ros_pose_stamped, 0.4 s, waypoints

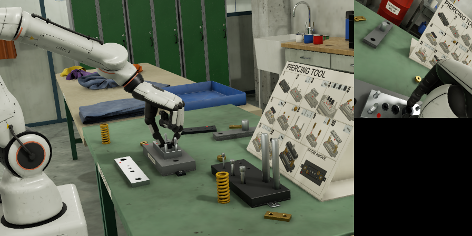R 468 67 72, 2 -1 -100, 96 -28 2, 8, tips 22 44 176, 23 82 179, 9 64 89, -14 61 79, -31 59 72. Base. Camera 128 -1206 469, 27 93 -24, 95 -30 -9
pose: {position: {x: 0.4684, y: 0.0672, z: 0.0724}, orientation: {x: 0.800, y: 0.599, z: 0.005, w: 0.011}}
gripper: {position: 0.0080}
thumb: {thumb_x: 0.0218, thumb_y: 0.0436, thumb_z: 0.1764}
index: {index_x: 0.0229, index_y: 0.0816, index_z: 0.1788}
middle: {middle_x: 0.0094, middle_y: 0.0641, middle_z: 0.0890}
ring: {ring_x: -0.0142, ring_y: 0.0608, ring_z: 0.0793}
little: {little_x: -0.0310, little_y: 0.0594, little_z: 0.0724}
base: {forward: 0.0000, left: 0.0000, turn_left: 0.000}

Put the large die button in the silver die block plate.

pose: {position: {x: 0.4682, y: 0.0676, z: 0.0746}, orientation: {x: 0.800, y: 0.599, z: 0.005, w: 0.011}}
gripper: {position: 0.0109}
thumb: {thumb_x: 0.0216, thumb_y: 0.0412, thumb_z: 0.1768}
index: {index_x: 0.0225, index_y: 0.0842, index_z: 0.1790}
middle: {middle_x: 0.0094, middle_y: 0.0642, middle_z: 0.0890}
ring: {ring_x: -0.0148, ring_y: 0.0606, ring_z: 0.0794}
little: {little_x: -0.0304, little_y: 0.0593, little_z: 0.0725}
base: {forward: -0.0001, left: -0.0001, turn_left: 0.000}
